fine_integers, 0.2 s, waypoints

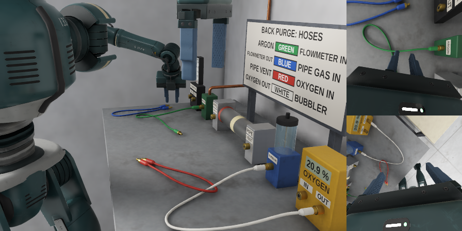R 483 -2 1201, 0 0 -100, 0 -100 0, 110. L 92 631 947, -17 38 -91, 91 41 0, 28. Base. Camera 680 -494 1288, -44 84 -31, 89 46 0
48276,-205,120122,-31411,4,6,11000,9208,63134,94683,-14981,-23173,-3237,2756,0,0,0

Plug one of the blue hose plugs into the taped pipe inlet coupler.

48262,-202,120147,-31414,-1,-3,11000,5035,66527,94382,-18530,-20847,-4019,2756,0,0,-1
